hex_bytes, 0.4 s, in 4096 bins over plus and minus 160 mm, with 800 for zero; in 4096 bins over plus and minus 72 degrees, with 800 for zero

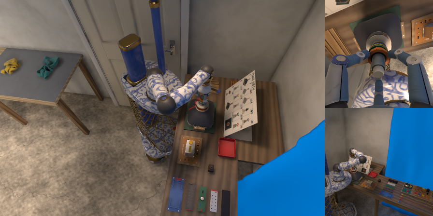R 182 1116 779, 1 100 0, -85 1 -52, 45, tips 0 -32 146, 26 15 146, -25 14 146. Base. Camera 1366, -7 84 53, 100 8 0

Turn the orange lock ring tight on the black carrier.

8028057FE8097FDAA3CC08007F880F80F8088137ED80D80D800800800
